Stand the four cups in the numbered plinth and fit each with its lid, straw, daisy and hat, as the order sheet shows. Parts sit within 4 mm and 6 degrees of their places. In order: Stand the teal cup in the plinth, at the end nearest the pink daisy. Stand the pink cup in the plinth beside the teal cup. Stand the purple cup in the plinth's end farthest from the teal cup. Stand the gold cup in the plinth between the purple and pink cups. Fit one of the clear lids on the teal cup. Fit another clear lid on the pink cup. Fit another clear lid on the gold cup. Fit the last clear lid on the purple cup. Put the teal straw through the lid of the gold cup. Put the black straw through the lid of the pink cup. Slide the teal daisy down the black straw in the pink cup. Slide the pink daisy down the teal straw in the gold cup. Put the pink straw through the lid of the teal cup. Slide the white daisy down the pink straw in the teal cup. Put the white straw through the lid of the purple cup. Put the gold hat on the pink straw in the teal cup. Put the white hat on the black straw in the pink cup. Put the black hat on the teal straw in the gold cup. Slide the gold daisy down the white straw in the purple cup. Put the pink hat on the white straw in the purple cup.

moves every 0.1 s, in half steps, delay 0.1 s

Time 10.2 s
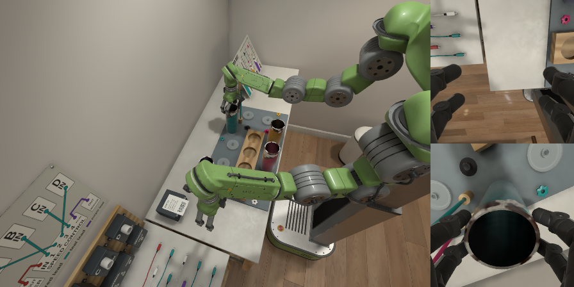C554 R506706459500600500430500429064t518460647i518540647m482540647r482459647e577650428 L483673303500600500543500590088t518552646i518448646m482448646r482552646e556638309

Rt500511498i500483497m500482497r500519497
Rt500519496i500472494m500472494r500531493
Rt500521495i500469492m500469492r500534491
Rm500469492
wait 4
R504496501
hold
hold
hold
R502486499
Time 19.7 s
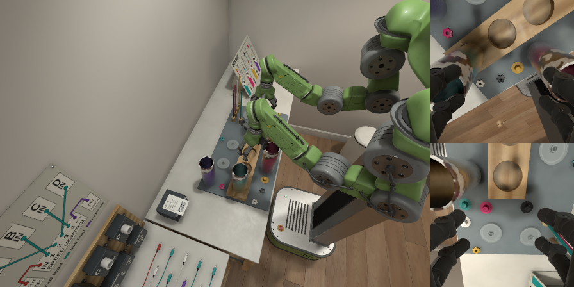C554 R549690447499600499406499534077t519453646i518546646m482546646r482453647e614655414 L531689377499600500584501554088t518552646i518448646m482448646r482552646e584652325

R563498597502520499500 L594518543501514497500
R566498594502520499500 L582526533501514497500
R569498591504520499500 L567528520501514497500
R572498586504520499500 L544526507501510497500
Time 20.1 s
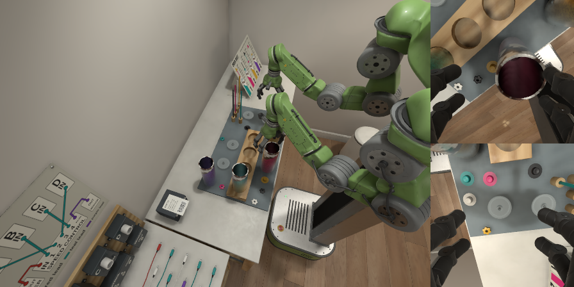C554 R563690467499600499412500547077t519453646i518546646m482546646r482453647e616655419 L549693386499600500589501545088t518552646i518448646m482448646r482552646e590654323

R572496582502518499500 L525518498502506499500
R568498573502516499500 L510510497
R559498559502512499500
R544498538501508497500
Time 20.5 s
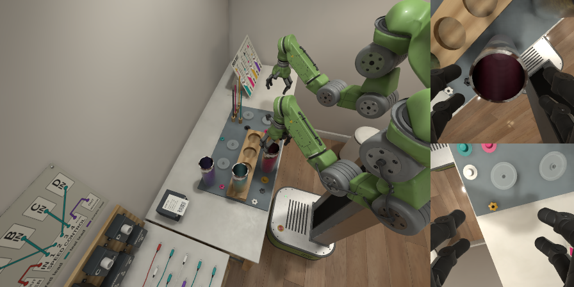C554 R575690482499600500418499557077t519453646i518546646m482546646r482453647e617654424 L554697386499600500591500541088t518552646i518448646m482448646r482552646e591656322

R528496521
R514498506502502499500
Re504478494
R501498497
